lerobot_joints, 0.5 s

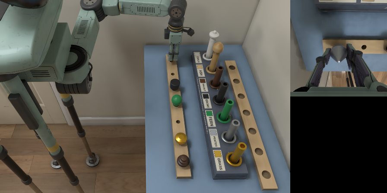R joints -89 100 83 103 79 95 -16, 621 291 74, 0 0 -100, 0 -100 0, 41. Torso joints 618. Base. Camera 475 -631 901, 1 62 -78, 100 -1 0
{"j1.pos": -89.0, "j2.pos": 99.9, "j3.pos": 82.7, "j4.pos": 103.3, "j5.pos": 78.5, "j6.pos": 94.8, "j7.pos": -15.6, "grip.pos": 34, "t1.pos": 618.0, "forward.pos": 0.0, "left.pos": 0.0, "turn_left.pos": 0.0}

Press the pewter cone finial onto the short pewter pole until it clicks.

{"j1.pos": -79.2, "j2.pos": 105.7, "j3.pos": 78.7, "j4.pos": 103.5, "j5.pos": 71.9, "j6.pos": 97.1, "j7.pos": -27.2, "grip.pos": 26, "t1.pos": 618.0, "forward.pos": 0.1, "left.pos": 0.0, "turn_left.pos": 0.0}
